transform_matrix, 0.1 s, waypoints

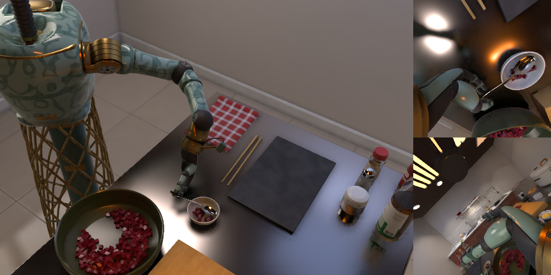R 347 -94 382, -14 98 12, 99 13 6, 81, tips 13 -10 103, 18 89 104, 3 90 105. L 375 340 37, 79 -55 -27, 30 -3 95, 20, tips 13 -23 104, 17 -56 105, 3 -56 105. Camera 1052 253 891, -70 16 -69, 19 98 4
right matrix: -0.046 0.989 -0.139 0.347 -0.126 0.132 0.983 -0.094 0.991 0.062 0.118 0.382; gripper: 0.081; thumb: 0.013 -0.010 0.103; index: 0.018 0.089 0.104; middle: 0.003 0.090 0.105
left matrix: 0.534 0.301 0.790 0.375 0.833 -0.029 -0.552 0.340 -0.143 0.953 -0.267 0.037; gripper: 0.020; thumb: 0.013 -0.023 0.104; index: 0.017 -0.056 0.105; middle: 0.003 -0.056 0.105

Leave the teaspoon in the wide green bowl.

right matrix: -0.046 0.989 -0.138 0.347 -0.127 0.131 0.983 -0.095 0.991 0.063 0.119 0.382
left matrix: 0.532 0.280 0.799 0.378 0.834 -0.015 -0.551 0.338 -0.142 0.960 -0.242 0.036; middle: 0.003 -0.055 0.105
